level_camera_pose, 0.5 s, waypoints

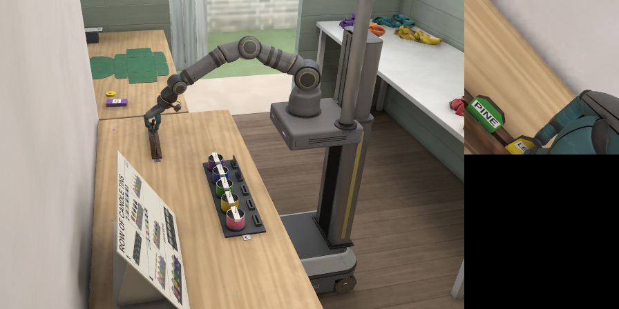R -306 922 1652, 0 100 0, -98 0 -21, 0, tips 13 34 105, 13 46 106, 5 37 58. Base. Camera 971, 1 53 85, 100 -1 0
R424731663500600500402500479000t500500500i500500500m500500500 B500500500

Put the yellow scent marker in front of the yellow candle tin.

R427709658499600499402499479000t500506498i501494498m501500497 B499499500
